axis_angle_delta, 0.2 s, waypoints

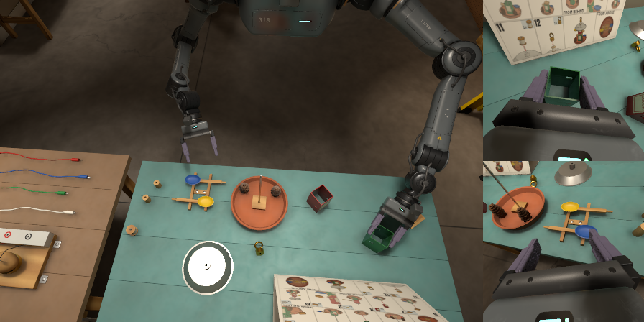R 454 -274 89, 77 28 -57, 34 -94 0, 94. L 702 342 78, 71 -44 -55, -53 -85 0, 59. Base. Camera 953 -59 995, -47 -7 -88, -9 100 -3

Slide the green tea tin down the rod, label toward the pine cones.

right position: 0.0 0.0 0.0; rotation: -0.01 0.75 -0.66 0.1
left position: 0.0 0.0 1.2; rotation: 0.55 0.64 0.54 0.1; gripper: 5.4
